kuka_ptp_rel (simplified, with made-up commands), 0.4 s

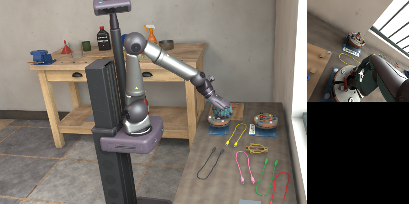R joints 36 10 60 122 -60 34 83, 469 99 63, 2 3 -100, 97 -25 1, 0, tips 18 36 106, 19 55 108, 7 45 63, -10 43 56, -22 42 51. Torso joints 571. Base. Camera 662 -1427 829, -31 87 -39, 95 29 -10

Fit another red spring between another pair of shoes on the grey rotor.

PTP_REL {A1 3.01, A2 -1.74, A3 2.74, A4 -0.91, A5 4.44, A6 0.41, A7 -4.16}
GRIP(7.3)
SET_thumb({thumb_x 0.0, thumb_y -6.8, thumb_z 1.0})
SET_index({index_x -1.3, index_y 10.1, index_z 1.1})
SET_middle({middle_x 0.0, middle_y -0.2, middle_z 4.6})
SET_ring({ring_x 0.2, ring_y -2.3, ring_z 4.1})
SET_little({little_x -0.4, little_y -2.0, little_z 4.1})
